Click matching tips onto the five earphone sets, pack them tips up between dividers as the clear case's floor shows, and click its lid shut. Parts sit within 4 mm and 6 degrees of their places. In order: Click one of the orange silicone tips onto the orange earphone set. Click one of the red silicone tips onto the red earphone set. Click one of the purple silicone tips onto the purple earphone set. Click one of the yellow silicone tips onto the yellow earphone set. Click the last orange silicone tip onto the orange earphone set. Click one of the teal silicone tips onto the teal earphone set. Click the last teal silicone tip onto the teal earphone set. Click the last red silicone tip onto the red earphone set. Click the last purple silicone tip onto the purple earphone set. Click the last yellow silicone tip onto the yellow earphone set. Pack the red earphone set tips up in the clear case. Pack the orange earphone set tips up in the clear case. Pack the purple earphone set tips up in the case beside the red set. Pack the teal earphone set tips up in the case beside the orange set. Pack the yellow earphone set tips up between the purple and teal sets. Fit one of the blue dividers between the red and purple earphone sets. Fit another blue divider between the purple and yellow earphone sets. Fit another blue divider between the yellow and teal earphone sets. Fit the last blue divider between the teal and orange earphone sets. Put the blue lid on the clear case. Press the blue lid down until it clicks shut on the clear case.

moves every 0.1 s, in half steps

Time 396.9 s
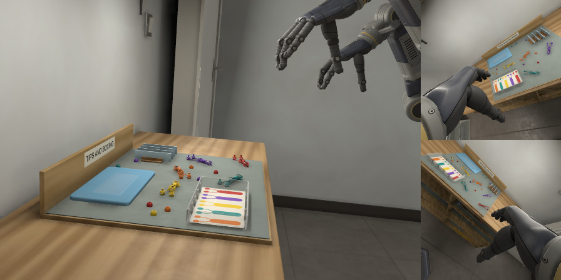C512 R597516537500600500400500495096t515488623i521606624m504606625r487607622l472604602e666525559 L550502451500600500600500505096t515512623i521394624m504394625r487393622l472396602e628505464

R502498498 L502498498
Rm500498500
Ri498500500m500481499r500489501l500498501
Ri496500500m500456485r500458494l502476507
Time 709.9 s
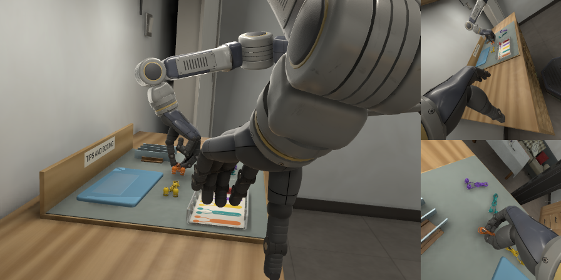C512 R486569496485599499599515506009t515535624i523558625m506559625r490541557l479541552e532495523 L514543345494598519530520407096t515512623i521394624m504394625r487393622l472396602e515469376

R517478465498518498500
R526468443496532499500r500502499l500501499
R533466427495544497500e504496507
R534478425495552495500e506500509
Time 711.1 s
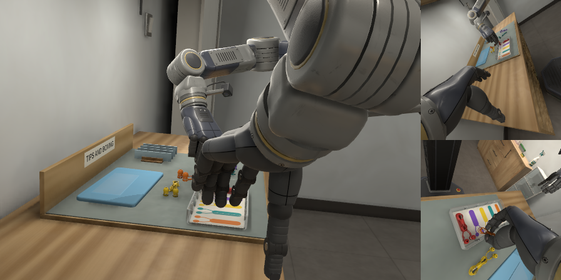C512 R503562455495600502547504412009t515535624i523558625m506559625r490542556l478542551e539497533 L514544345494598519530520407096t515512623i521394624m504394625r487393622l472396602e515469376

R529498436497560497500e506484509
R530500434499558496500e498472498
R530502432499556496500e485462481
R530504434500546498500e479454470
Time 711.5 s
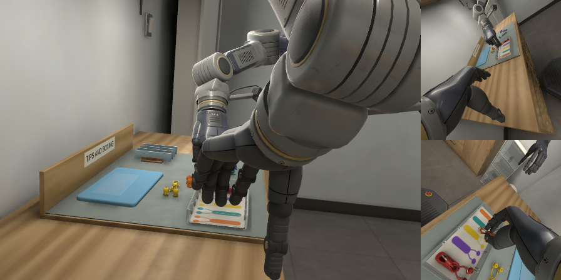C512 R509563440499600503505503400009t515535624i523558625m506559625r490542556l478542551e538491532 L514543345494598519530520407096t515512623i521394624m504394625r487393622l472396602e515469376

R530506440500536498500t500511496i500493497r500501500e474456457
R523504454500524498500e480460464
R514504470500516500500
R508502488500508500500
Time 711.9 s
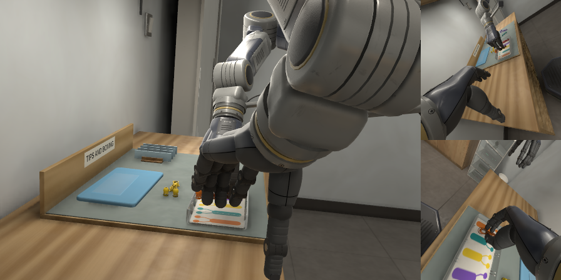C512 R514564430500600504485504401009t514535624i524557625m506559625r490543556l478542551e533482523 L514544345494598519530520407096t515512623i521394624m504394625r487393622l472396602e515469376

hold
hold
R502498502
hold
hold
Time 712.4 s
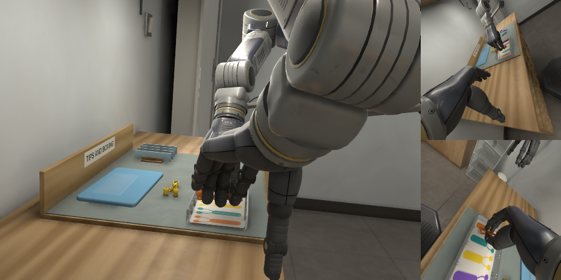C512 R514564429501600503484503401009t514534624i524557625m506559625r490543556l478542551e533482523 L514544345494598519530520407096t515512623i521394624m504394625r487393622l472396602e515469376

hold
Rt502512497i499495499m499493497
hold
hold
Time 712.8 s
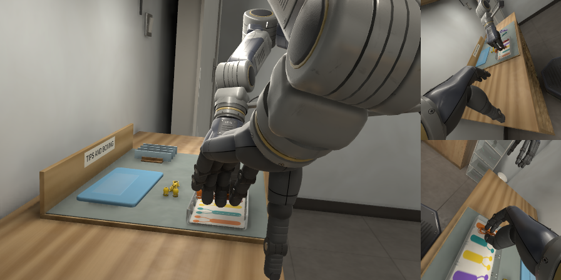C512 R514564429501600503484503401009t515535624i524558626m506559625r490543556l478542551e533482523 L514544345494598519530520407096t515512623i521394624m504394625r487393622l472396602e515469376

Ri498493498
R502502502
R502512502
R500522500
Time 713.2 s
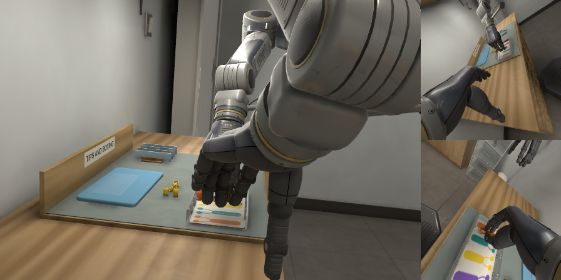C512 R514566429501600503484503401009t515534624i523558626m506559625r490543556l478542551e533483523 L514544345494598519530520407096t515512623i521394624m504394625r487393622l472396602e515469376

R500526500
R502528502
R504522501
R502514502
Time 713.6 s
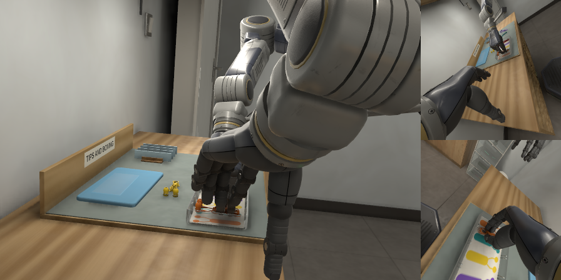C512 R514571429501600503484503401009t515534624i523558626m506559625r490543556l478542551e532486522 L514544345494598519530520407096t515512623i521394624m504394625r487393622l472396602e515469376

hold
hold
R502500500
hold
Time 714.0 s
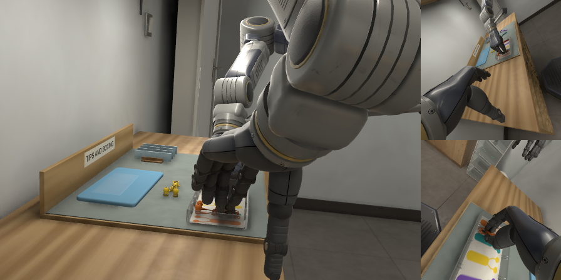C512 R514572429501600503484503401009t515534624i523558626m506559625r490543556l478542551e532487522 L514544345494598519530520407096t515512623i521394624m504394625r487393622l472396602e515469376

Rt500509497i500495498m500496498
R502498502t500503499i500498499m500498499
Rt500499500i500501500m500501500
Rt500498500i499503500m500502500
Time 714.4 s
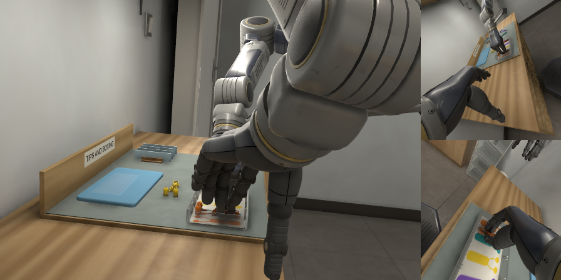C512 R514572429501600503484503401011t515533624i523558626m506560625r490543556l478542551e532487522 L514544345494598519530520407096t515512623i521394624m504394625r487393622l472396602e515469376

Rt500498500m500503500
Ri500502500
Ri500503500m500501500r500499502l500499501
Rr500498503l500498504
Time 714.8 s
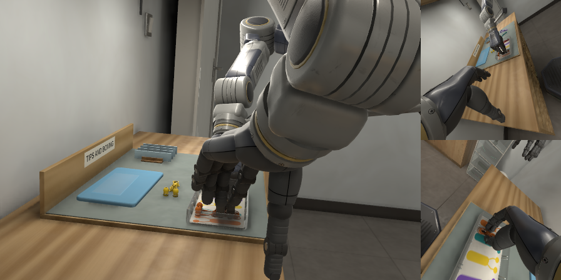C512 R514572429501600503484503401016t515531624i523562625m506562625r490543557l478541551e532487522 L514544345494598519530520407096t515512623i521394624m504394625r487393622l472396602e515469376

Ri500501500r500498507l500499503
R503498503i501500500r500500504l501499505
R501496504498498500500r500499503
R501484504496498501500r500500502l500500503e507500511
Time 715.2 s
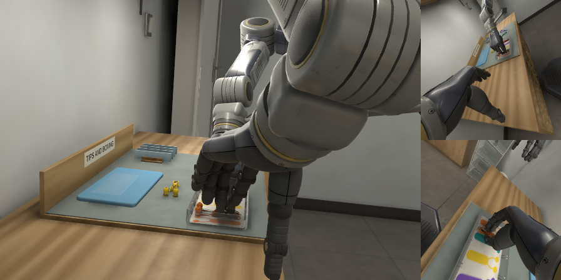C512 R514571430501600502485503401016t515531624i524562625m506562625r490541562l479540557e532487523 L514544345494598519530520407096t515512623i521394624m504394625r487393622l472396602e515469376

R499472504494500501500l500500502e510492516
R501478504496514501500r500500502l500500502
R503492503498528500500r500500502
R503498503500534500500
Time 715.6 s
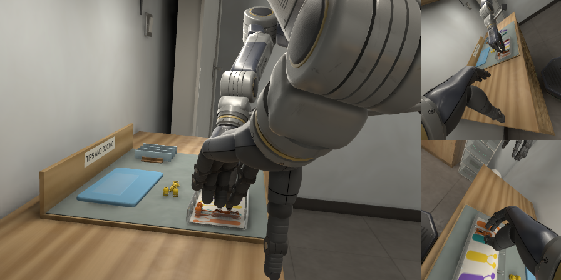C512 R513568430500600500471500404016t515531624i524562625m506562625r490541565l478540559e533481523 L514543345494598519530520407096t515512623i521394624m504394625r487393622l472396602e515469376

R505500505500536500500r500499501l500499501e497456476
R507500505500536500500r500499501
R505500505500536498500
R501500506500536500500l501500500
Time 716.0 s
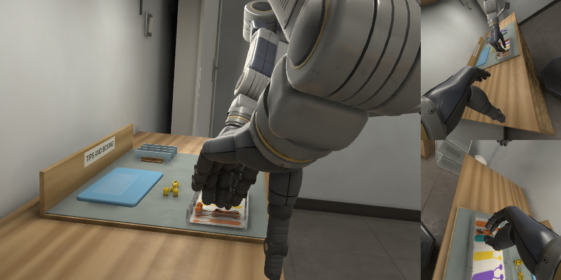C512 R514568431501600500447501415016t515531624i524562625m506562625r490540566l478539560e533478522 L514544345494598519530520407096t515512623i521394624m504394625r487393622l472396602e515469376

R501498506500538500500
R501498506500538500500
R503498503500536500500
R503500503500536500500
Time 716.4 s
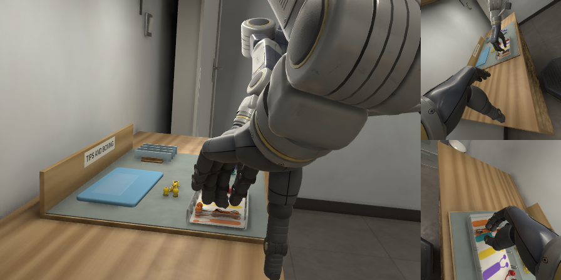C512 R514568432501600500425501433016t515531624i524562625m506562625r490540566l479539559e533487524 L514544345494598519530520407096t515512623i521394624m504394625r487393622l472396602e515469376

R503500505500536500500e493526485
R503500505500536502500
R503498505500536502500
R503498503500536500500
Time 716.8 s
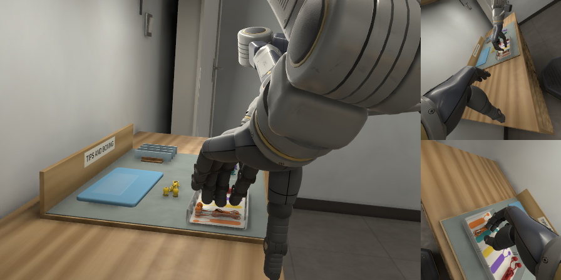C512 R514568433500600500410500457016t515531624i524562625m506562625r490540566l479539559e531493521 L514543345494598519530520407096t515512623i521394624m504394625r487393622l472396602e515469376

R503500505500536500500
R503500505500536500500e488514474
R503500505500536500500
R503502505502536500500
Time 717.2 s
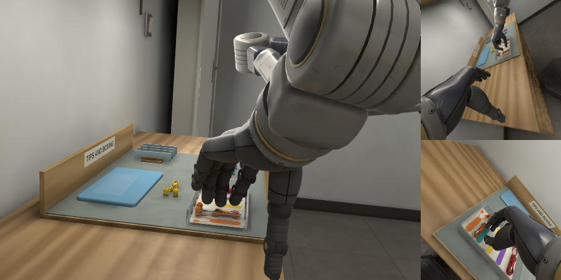C512 R514568434500600500401500483016t515531624i524562625m506562625r490540566l479539559e529497515 L514544345494598519530520407096t515512623i521394624m504394625r487393622l472396602e515469376

R503502503502534500500
R503500505500534500500e491514469
R503498505500536500500
R503500505500536500500e490502465
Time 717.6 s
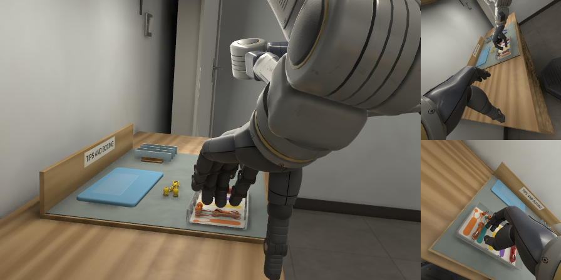C512 R515568435500600500401500510016t515531624i524562625m506562625r490540566l479539559e526501508 L514544345494598519530520407096t515512623i521394624m504394625r487393622l472396602e515469376

R503502505500536500500
R501504506500534500500e494508473
R503510503500530500500
R502516498500518500500
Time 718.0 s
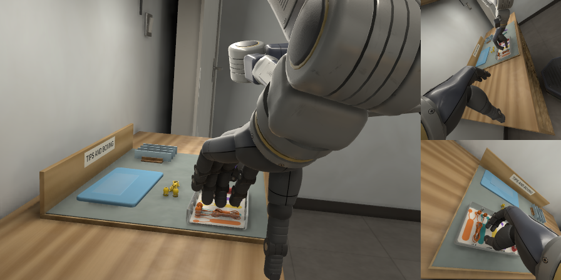C512 R515570436500600500406500534016t515531624i524562625m506562625r490540566l479539559e525503502 L514544345494598519530520407096t515512623i521394624m504394625r487393622l472396602e515469376

R502522489
R499514486
R500504484
R500500484500500500500
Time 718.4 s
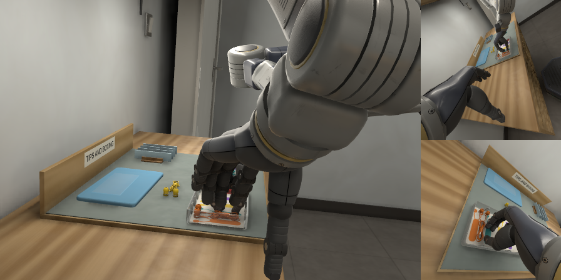C512 R514572432500600500406500534016t515531624i524562625m506562625r490540566l479539559e525506498 L514544345494598519530520407096t515512623i521394624m504394625r487393622l472396602e515469376

R500498484
R499498486
R501496487e497492486
R502484498
